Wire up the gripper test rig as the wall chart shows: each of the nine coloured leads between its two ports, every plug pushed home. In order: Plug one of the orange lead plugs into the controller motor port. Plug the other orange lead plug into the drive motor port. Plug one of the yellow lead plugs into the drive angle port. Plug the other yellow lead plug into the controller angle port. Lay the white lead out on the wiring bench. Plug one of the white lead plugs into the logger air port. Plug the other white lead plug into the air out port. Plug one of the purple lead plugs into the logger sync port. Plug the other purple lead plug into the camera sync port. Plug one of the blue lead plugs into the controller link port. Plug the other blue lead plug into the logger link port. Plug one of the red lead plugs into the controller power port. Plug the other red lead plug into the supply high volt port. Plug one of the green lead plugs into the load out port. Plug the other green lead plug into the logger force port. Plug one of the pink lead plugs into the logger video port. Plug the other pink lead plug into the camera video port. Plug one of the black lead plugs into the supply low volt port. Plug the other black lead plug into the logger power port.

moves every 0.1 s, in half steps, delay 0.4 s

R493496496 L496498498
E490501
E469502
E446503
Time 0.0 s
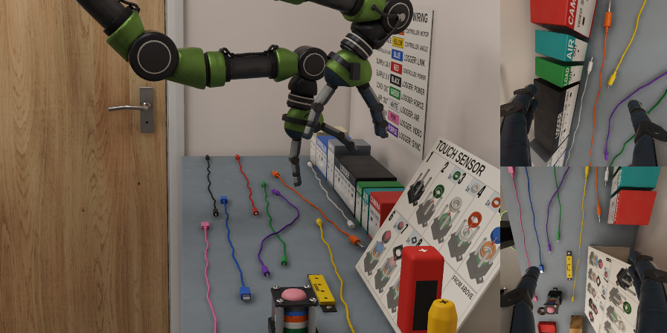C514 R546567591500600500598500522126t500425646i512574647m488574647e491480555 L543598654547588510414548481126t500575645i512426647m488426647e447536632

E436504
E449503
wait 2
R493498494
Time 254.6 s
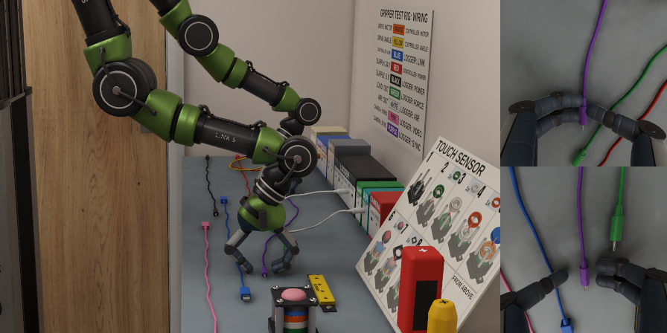C514 R508633575506600499600494503034t500471631i512523630m488522630e442547584 L520635714500600500409500460004t500511625i512490628m488489628e466530709

Rt500504501
R504518500500500500500t500504501
Rt500504502
R504516500t500505502
Rt500503499i500497499m500497499
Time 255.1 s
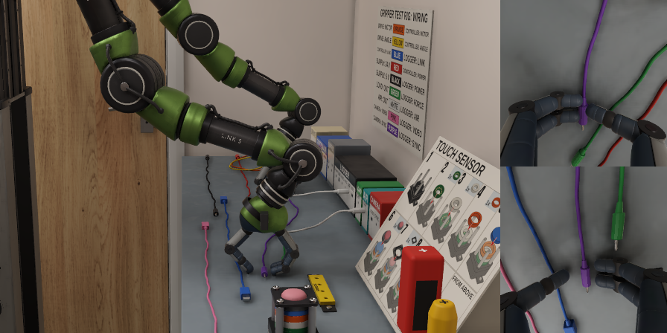C514 R507634575500600500600500500032t500473630i512522631m488522630e447544584 L519635714501600500409501460005t500511625i512490628m488489628e466529708

Rt500507497i500494498m500493498
Rt500511495i500490497m500490497
Rt500511495i500491497m500491497
R494510500t500509497i500492498m500492498
Rt500506498i500493499m500494499
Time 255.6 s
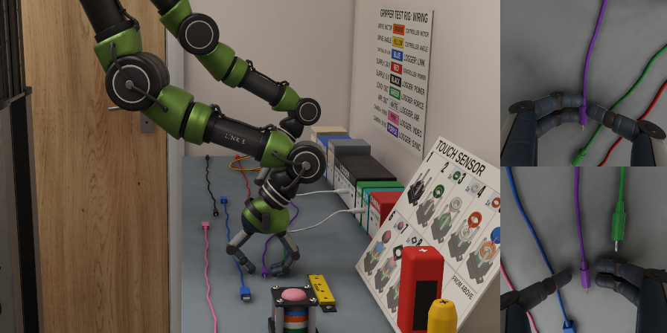C514 R508634575498600500600502500028t500477628i512521630m488521630e449544583 L519635714500600500409501460004t500511625i512490628m488489628e467529709

Rt500505499i500494500m500494500
Rt500506499i500494500m500494500
Rt500506498i500494499m500493499
Rt500507498i500493499
Rt500507497m500492498
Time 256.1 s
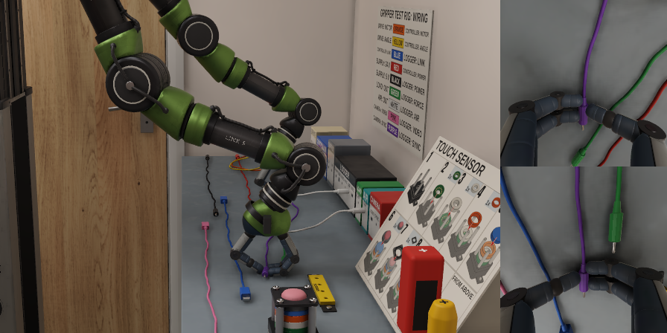C514 R509636575500600500600500500006t500488623i512511626m488511626e448544584 L520635714500600500409500460004t500511625i512490628m488489628e466530709

Ri500493498
Rt500508497
hold
hold
hold
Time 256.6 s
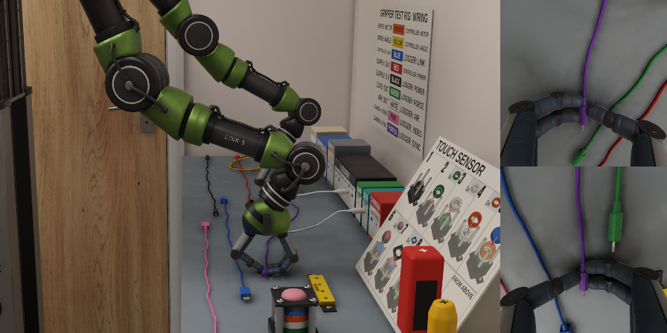C514 R509635575500600500600500500005t500488625i512510628m488511628e448544583 L520635714500600500409500460004t500511625i512490628m488489628e466530708

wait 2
R494506500500500498500 L490506498500500498500
R494502500500500494500 L490502498500500494500
R494496500499500488500 L492494498503500486500
R496484502497498480500 L494484498503502478500
R498466506495492472500t500508496i500491497m500491497 L498466494505510472500
R499444512496484466500 L503444488508518466500
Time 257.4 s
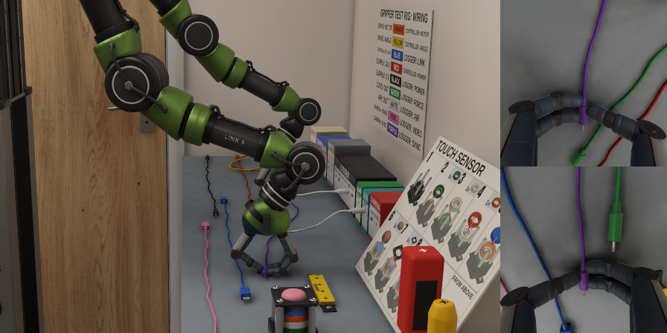C514 R509635575500600500600500500005t500488625i512510628m488511628e448544584 L519635714500600500409501460004t500511625i512490628m488489628e465530708

R503418520494472464500 L507420480510532464500t500490495i500509496m500510496
R509398530492460462500t500510495i500491495m500490495 L511404475514544465500
R514384539488450463500 L517390471516554465500
R522376547486442465500 L520386467520560467500
R529374553485436469500 L520390469521564471500
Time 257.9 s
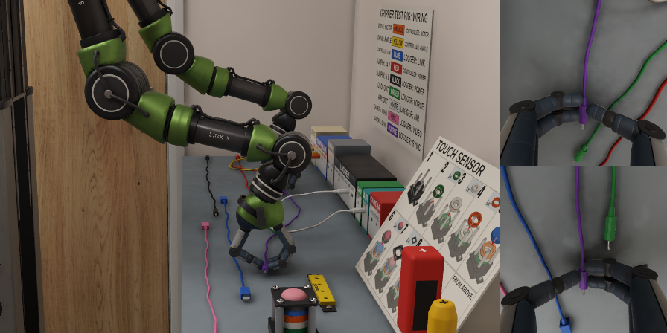C514 R509629576517599498599484505004t500488626i512509630m488510630e432549586 L520630713517599503408517465005t500511626i512491629m488489629e444544704

R537376560483434475500 L517398471525568477500
R545382564481434479500 L515408475527570483500
R551388569481434481500 L513418479529570487500
R553392571479432485500 L511426481528570493500
R555392571479432487500 L511428483528570497500
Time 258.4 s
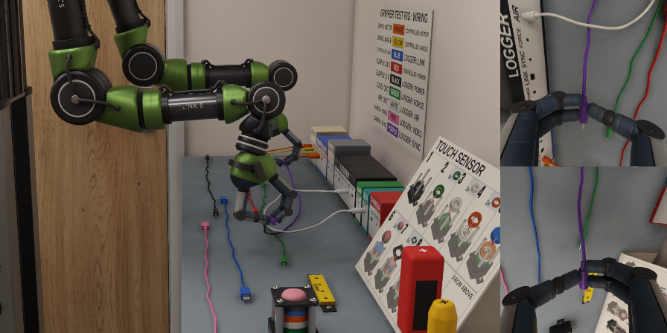C514 R513609583538592500586465537004t500489626i512509630m488511630e420551588 L524610708538592503408538500004t500512627i512491629m488490630e433548700

R555392573476434491500 L513428483530572503500
R555394571476436495500 L513428483530572507500
R551400567476440499500 L513428483529570511500
R547410558478446503500 L513430483529570517500
R536430546482458503500 L513430483527570519500
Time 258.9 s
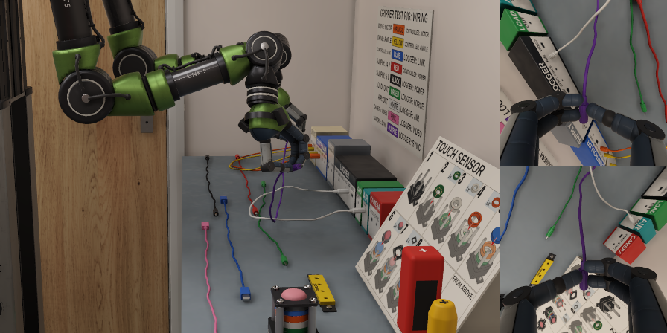C514 R523586596547588508555463575003t500490626i512509630m488511631e424551590 L527594703546589498423541549004t500512627i512491629m488490630e429549697

R524450533488470503500 L513432483525568523500
R511472519494482502500 L511438485523564523500
L509444484521558521500
R500494502 L507456488515544517500
L502468492509532512500
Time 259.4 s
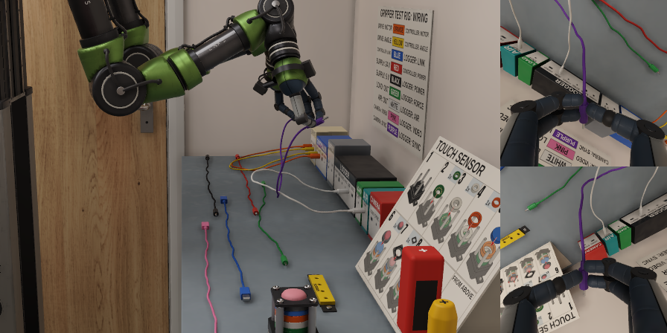C514 R534567609543589513520477595003t500490626i512509630m488511631e437548596 L530580699537593495455522586004t500512627i512491629m488490630e434547695

L502480496506518508500
hold
hold
hold
hold
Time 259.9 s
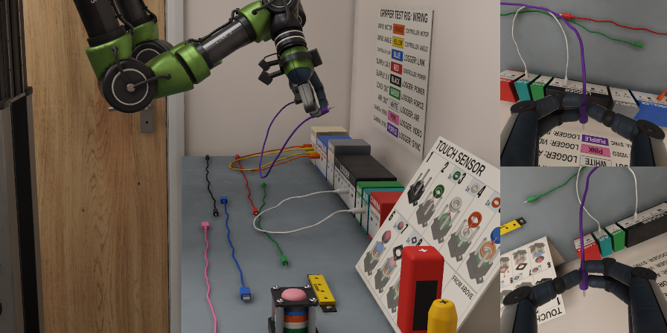C514 R535564611542590514513479597003t500490626i512509630m488511631e440547597 L532569697522598496489506599004t500512627i512491629m488490630e442544693

hold
R496500500 L496502500
R496508500e504508500 L496510500e502508500
R498522500e504522500 L496522500e502522500
R498540500e504538500 L498538500e504538500
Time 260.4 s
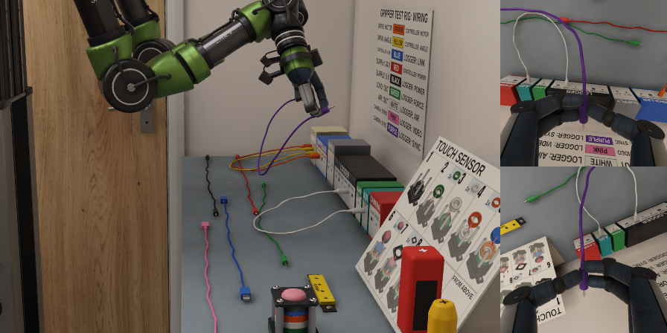C514 R536564612542590514513479597003t500490626i512509630m488511631e440547597 L532569697520598497492505600004t500512627i512491629m488490630e442544693

R498554500e502550500 L498552500e502550500
R498566500e498556500 L498566500e500556500
R498566500e500558500 L498566500e500556500
R498560500e502556500 L498562500e502556500
R496556500e502556500 L498556500e502556500
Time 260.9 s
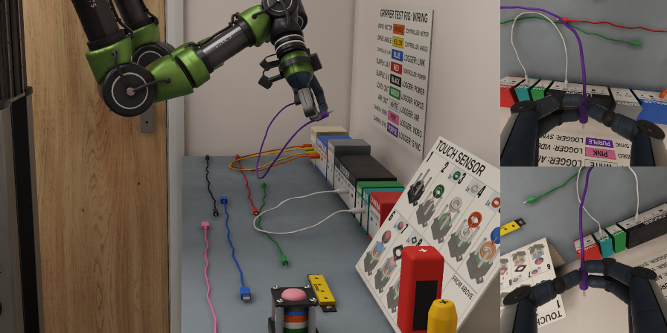C514 R535567612542590514513479597003t500490626i512509630m488511631e440549597 L532572697520598497491505600004t500512627i512491629m488490630e442547693

R496554500e504556500 L498554500e504556500
R496554500e504556500 L498554500e504556500
R498554500e504556502 L498554500e504556500
R498556500e504556500 L498556500e502556500
R498556500e504556500 L498556500e502556500
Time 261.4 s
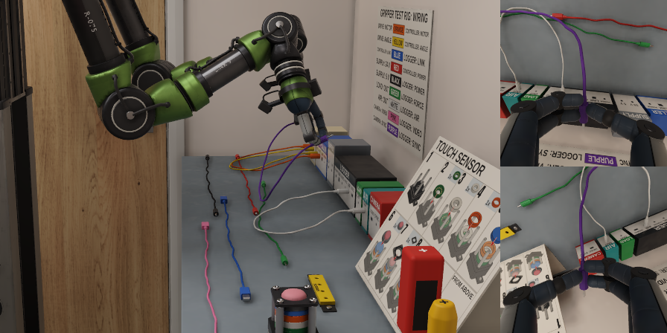C514 R536579612542590514513479597003t500490626i512509630m488511631e439561597 L532584697520598497491505599004t500512627i512491630m488490630e442558693

R498556498e504556500 L498556500e502556500
R498556498e504556500 L496556500e502556500
R498552500e506556502 L496552500e504556500
R498542500e508554502 L498542500e508554498
R498528500e508540502 L498528500e508540498
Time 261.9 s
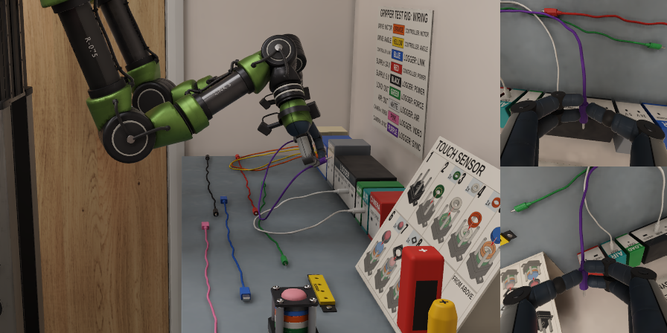C514 R535591612542590514513479597003t500490626i512509630m488511631e439572597 L532596697520598497491505599004t500512627i512491630m488490630e442570693

hold
R498504500
hold
hold
R496500500 L502500500502502504500
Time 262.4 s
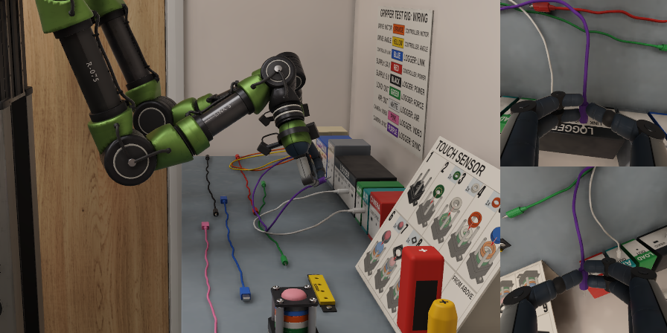C514 R535600612542590514513479597003t500490626i512509630m488511631e440583597 L532605697520598497491505600004t500512627i512491629m488490630e442581693

R496500500500500498500 L510504500504506510500
R496500500 L520514501503510518500
R496500500500498496500 L530530501505512524500
R496500500500498496500 L538550502505510526500
R496500502 L542566502505506524500
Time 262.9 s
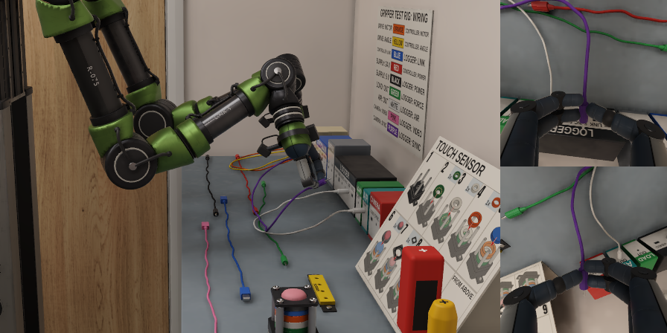C514 R535601612542590514513479597003t500490626i512509630m488511631e440584597 L532606697520598497492505600004t500512627i512491629m488490630e443582693

R496500502500500496500 L544572504503504518500
L544568504
L540552504
L536536504500500502500
L526520503
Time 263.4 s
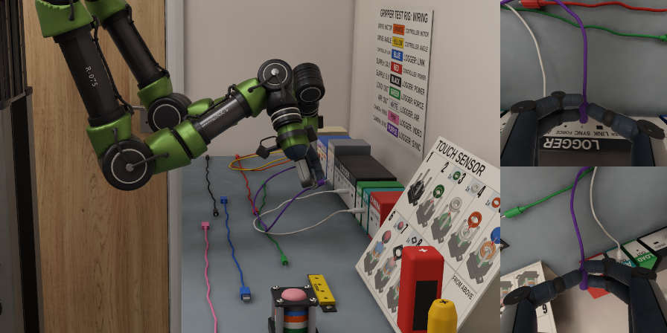C514 R535601612543589514512479597003t500490626i512509630m488511631e438585597 L538613697505600499498501600004t500512627i512491629m488490630e452577691

L518508503
L510502500
hold
hold
hold
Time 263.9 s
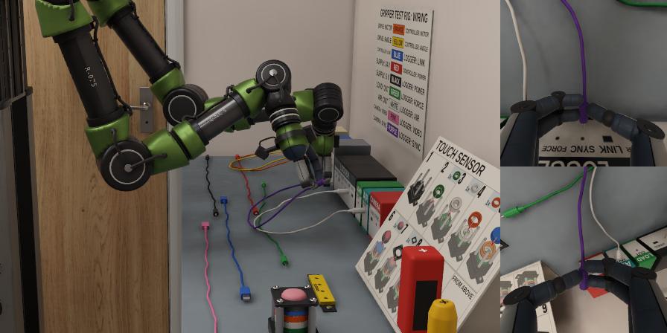C514 R535601612544588514512479597003t500490626i512509630m488511631e438585596 L546623698499600500498500600004t500512627i512491629m488490630e461571691

hold
L500498500
L504498500500500498500
L508496500500502498500
L512496501
L512496501
L514496501
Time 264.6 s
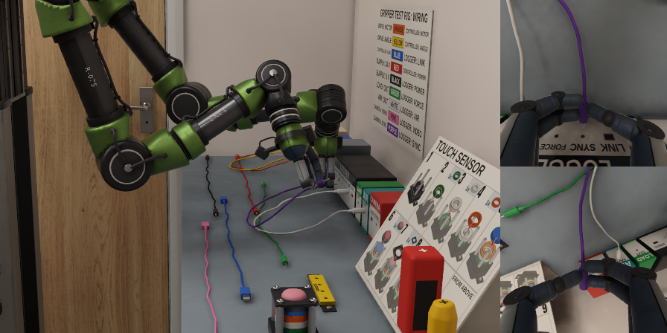C514 R535601612544588514512479597003t500490626i512509630m488511631e438585596 L548624698499600500498500600004t500512627i512491629m488490630e462570691

L512496501
L514496503
L512498503
L514498503t500489493i500509495m500510494
L516498501
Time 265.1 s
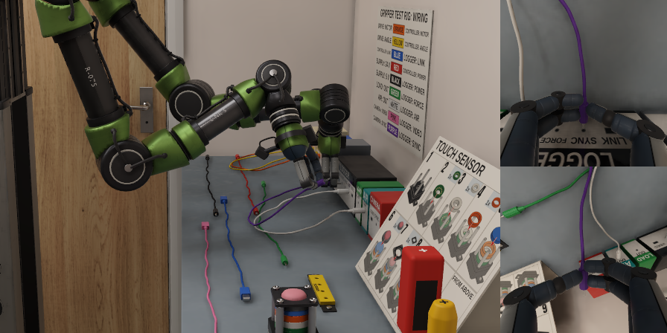C514 R535601612544588514512479597003t500490626i512509630m488511631e438585596 L550624698500600500499500600004t500512627i512491629m488490630e464569691

L518496501
L518498501
L518496501
L520496503
L520496503t500492496i500507496m500509496
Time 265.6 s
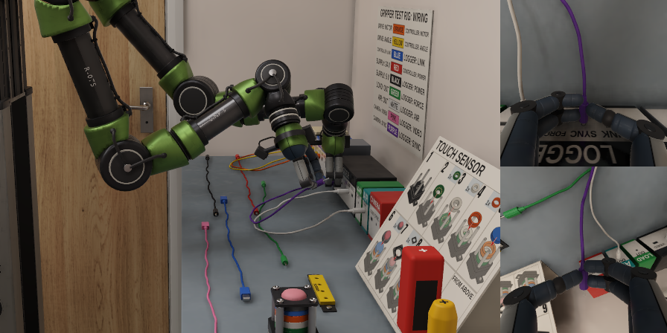C514 R535601612545588514512479597003t500490626i512509630m488511631e438585596 L553624698500600500499500600004t500511627i512491630m488490630e467566691

Lt500495498i500506497m500507497
R502500500 L514496503500500498500t500497500i500504499m500505498
Lt500500501i500502500m500503499
hold
Lt500499500
